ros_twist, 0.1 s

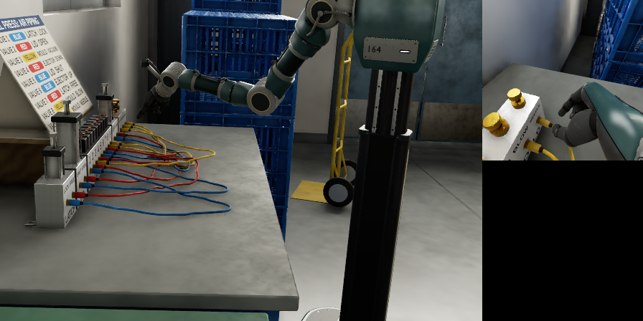R -35 -836 87, 27 -50 -82, -89 -45 -2, 7, tips 15 31 124, 15 62 125, 6 43 75, -10 40 66, -21 39 60. Base. Camera 1546 271 492, -88 -39 -28, -42 90 5

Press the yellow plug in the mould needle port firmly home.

twist: {linear: {x: 0.015, y: -0.010, z: -0.047}, angular: {x: 0.00, y: 0.00, z: 0.00}}
gripper: {position: 0.007}
thumb: {thumb_x: 0.000, thumb_y: 0.000, thumb_z: 0.000}
index: {index_x: 0.000, index_y: 0.000, index_z: 0.000}
middle: {middle_x: 0.000, middle_y: 0.000, middle_z: 0.000}
ring: {ring_x: 0.000, ring_y: 0.000, ring_z: 0.000}
little: {little_x: 0.000, little_y: 0.000, little_z: 0.000}
cmd_vel: {linear: {x: 0.000, y: 0.000}, angular: {z: 0.00}}
